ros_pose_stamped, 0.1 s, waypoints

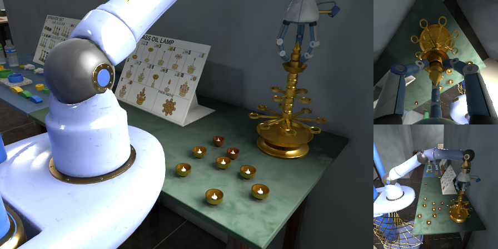R 631 -167 289, 0 0 -100, -97 -22 0, 33, tips 0 -25 147, 21 12 146, -21 12 147. Base. Camera -232 -447 500, 71 54 -44, 61 -80 0
pose: {position: {x: 0.6313, y: -0.1673, z: 0.2895}, orientation: {x: 0.782, y: -0.623, z: 0.001, w: 0.002}}
gripper: {position: 0.0332}
thumb: {thumb_x: 0.0000, thumb_y: -0.0247, thumb_z: 0.1465}
index: {index_x: 0.0214, index_y: 0.0122, index_z: 0.1464}
middle: {middle_x: -0.0212, middle_y: 0.0122, middle_z: 0.1465}
base: {forward: 0.0000, left: 0.0000, turn_left: 0.000}

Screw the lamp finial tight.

pose: {position: {x: 0.6316, y: -0.1672, z: 0.2907}, orientation: {x: 0.917, y: -0.400, z: 0.002, w: 0.004}}
gripper: {position: 0.0331}
thumb: {thumb_x: 0.0000, thumb_y: -0.0250, thumb_z: 0.1466}
index: {index_x: 0.0210, index_y: 0.0120, index_z: 0.1463}
middle: {middle_x: -0.0212, middle_y: 0.0117, middle_z: 0.1465}
base: {forward: -0.0003, left: -0.0002, turn_left: 0.000}
